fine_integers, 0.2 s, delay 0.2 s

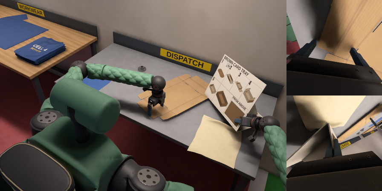R 784 -408 116, 41 66 -63, -63 70 33, 3. L 684 55 31, 0 0 -100, 99 -16 0, 110. Base. Camera -247 -439 1054, 64 41 -65, 55 -83 2
78442,-40834,11609,-6734,22760,7523,290,68390,5490,3104,-23882,-20346,14,11000,0,0,0

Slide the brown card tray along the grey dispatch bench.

82405,-39967,11394,-7704,22714,8186,2,70725,4471,3290,-23429,-20975,43,11000,-3,-6,-5
